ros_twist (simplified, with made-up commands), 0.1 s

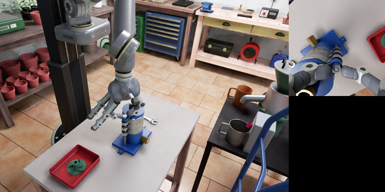R 584 -419 181, 0 0 -100, -67 -75 0, 14, tips 0 -21 157, 30 121 160, 0 17 159, -30 124 158. Camera 889 -948 713, -32 75 -58, 90 42 5

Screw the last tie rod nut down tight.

twist: {linear: {x: -0.003, y: 0.004, z: -0.001}, angular: {x: 0.00, y: 0.01, z: -0.39}}
gripper: {position: 0.010}
thumb: {thumb_x: 0.000, thumb_y: 0.000, thumb_z: 0.000}
index: {index_x: 0.000, index_y: 0.000, index_z: 0.000}
middle: {middle_x: 0.000, middle_y: 0.045, middle_z: 0.004}
ring: {ring_x: 0.000, ring_y: 0.000, ring_z: 0.000}
